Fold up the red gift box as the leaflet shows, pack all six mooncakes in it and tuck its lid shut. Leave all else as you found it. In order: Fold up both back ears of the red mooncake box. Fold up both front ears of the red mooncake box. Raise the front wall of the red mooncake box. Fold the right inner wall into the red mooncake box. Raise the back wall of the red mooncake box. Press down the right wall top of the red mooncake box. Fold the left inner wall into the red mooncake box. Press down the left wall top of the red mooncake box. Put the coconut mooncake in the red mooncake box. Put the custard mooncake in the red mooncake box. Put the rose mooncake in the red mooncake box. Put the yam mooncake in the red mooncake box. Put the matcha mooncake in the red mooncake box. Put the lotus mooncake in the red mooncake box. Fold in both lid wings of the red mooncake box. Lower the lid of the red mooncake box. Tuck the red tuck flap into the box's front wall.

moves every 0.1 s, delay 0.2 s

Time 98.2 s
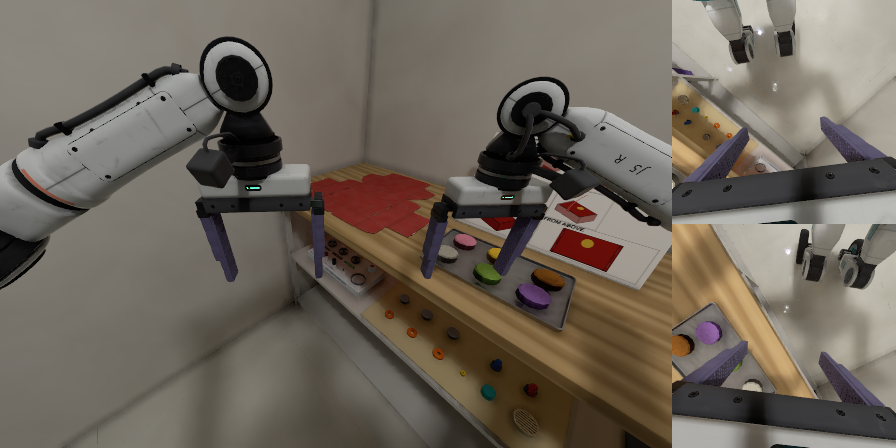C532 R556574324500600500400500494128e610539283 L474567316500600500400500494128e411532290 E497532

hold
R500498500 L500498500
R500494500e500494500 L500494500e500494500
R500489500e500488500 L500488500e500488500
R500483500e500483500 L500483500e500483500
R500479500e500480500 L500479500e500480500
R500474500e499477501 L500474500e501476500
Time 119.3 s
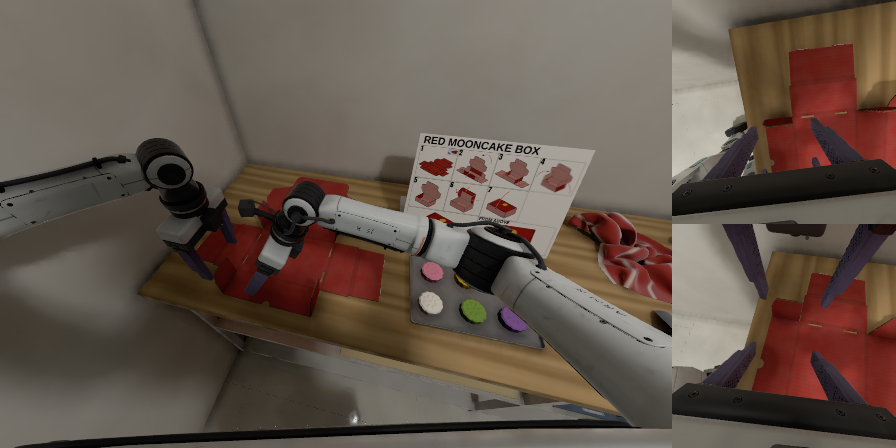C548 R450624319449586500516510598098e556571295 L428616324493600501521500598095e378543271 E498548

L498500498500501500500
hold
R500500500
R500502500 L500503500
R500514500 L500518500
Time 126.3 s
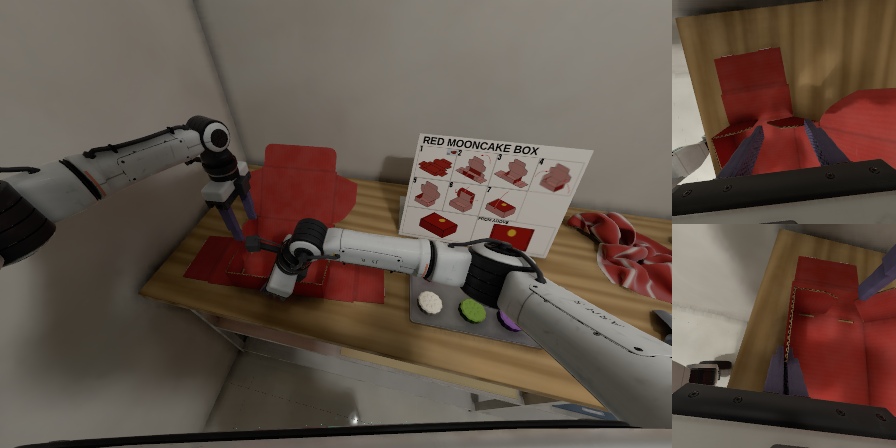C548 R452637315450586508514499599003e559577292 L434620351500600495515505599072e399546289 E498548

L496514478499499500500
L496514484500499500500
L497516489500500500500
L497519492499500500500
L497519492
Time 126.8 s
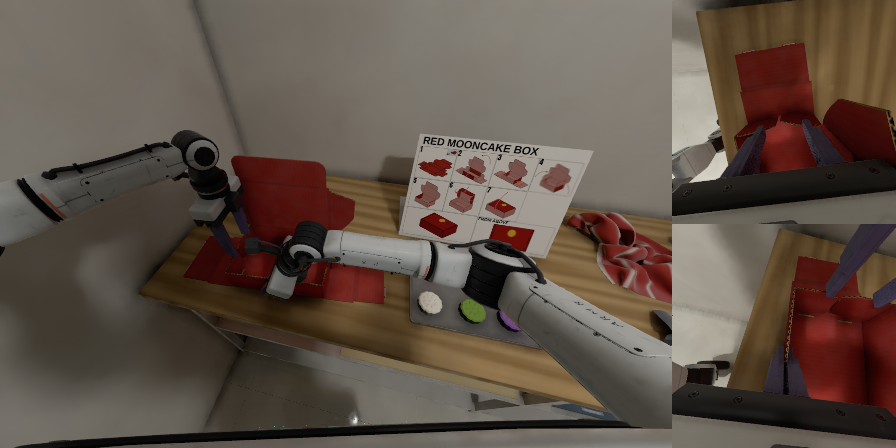C548 R452637315450586509514498599003e559577292 L433622340500600498514502599067e389547282 E498548

hold
L497518491496500501500
hold
hold
R504511499499501499517
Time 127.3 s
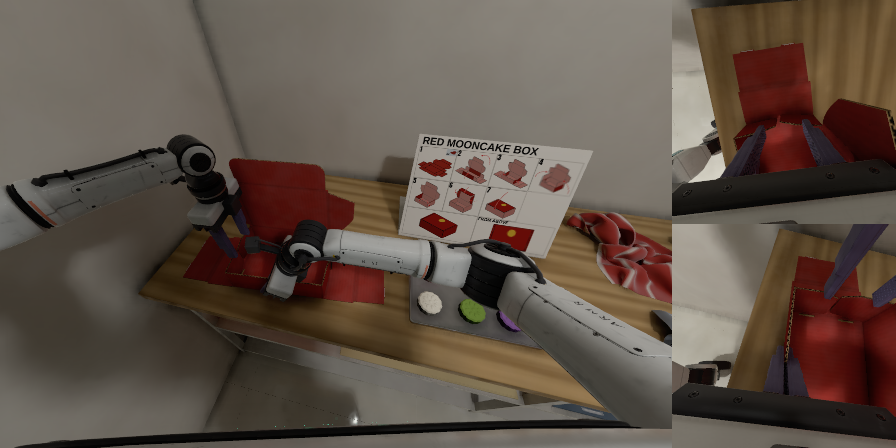C548 R452637315450586508514499599003e559577292 L432622340500600501514499599066e387548280 E498548

R501502500499501499527
R500500500
hold
R500500502 L497518491
R501496501
R505477501
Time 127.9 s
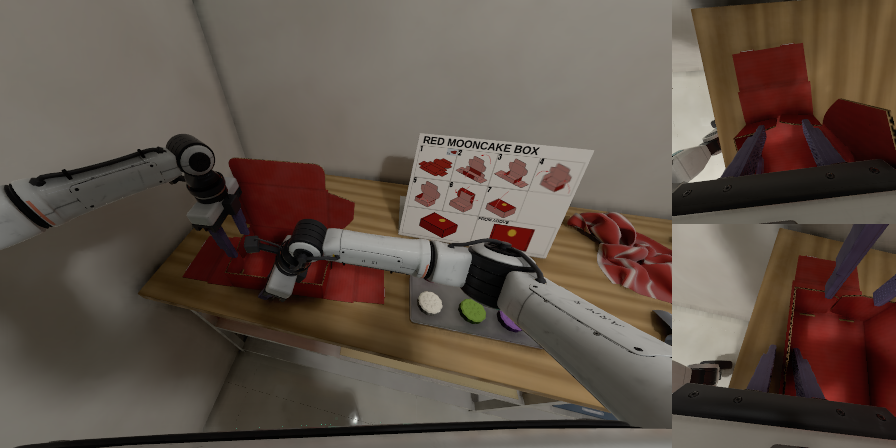C548 R452637314450586507514500599030e559577292 L433622340500600501514499599065e387547280 E498548

R510457500
R517451500500497499500
R524457500501493497491
R539473502503483494500
R554488503505474492482
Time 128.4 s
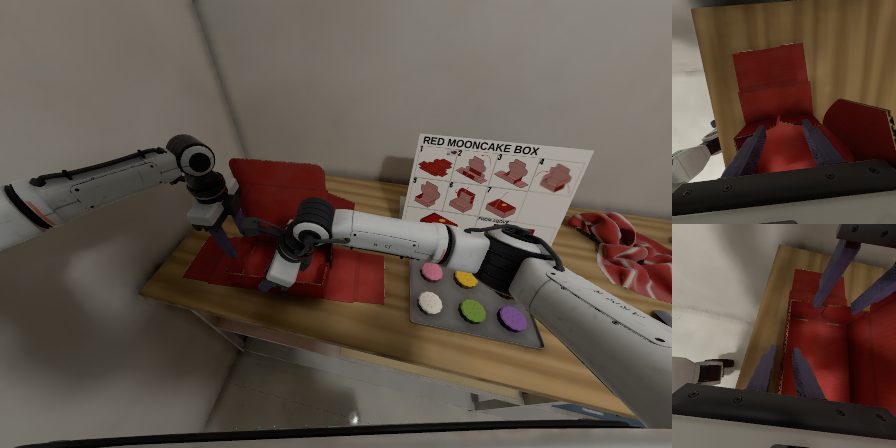C548 R457621314450587507513499599030e564571295 L433622340500600501514499599065e387548280 E498548

R562495504506470491500
R563496504506469491482
R563496504506469490500
R564497505506469490500
R562504506506467489500
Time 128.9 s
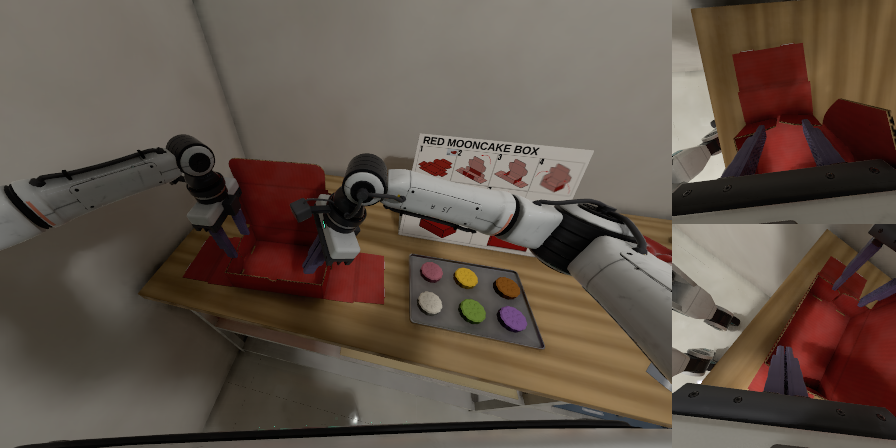C548 R485612315462592497469490594000e582560296 L433622340500600501514499599065e387548280 E498548

R560512508507466488500
R557522510508464488500
R555529512508462488500
R551534512508463488500
R543536510507468489500
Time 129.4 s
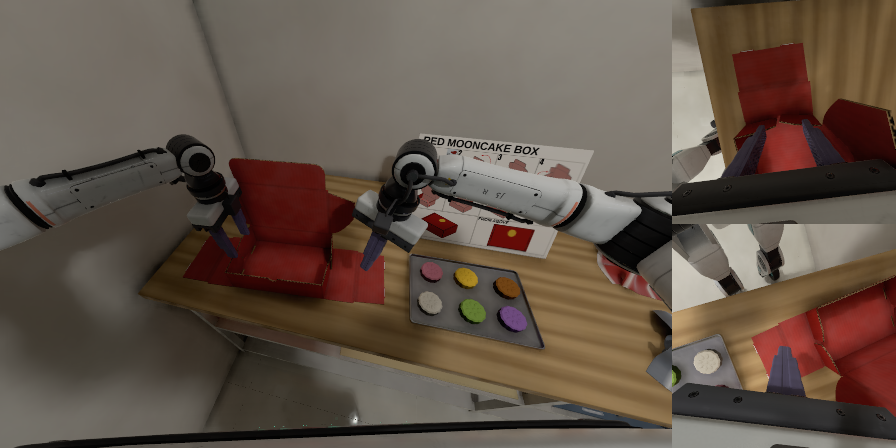C548 R518616319484598494418490556000e597554291 L433622340500600501514499599065e387548280 E498548

R525537506504481493500
R508536503501493497500
R499528502
R497517502
R498507501
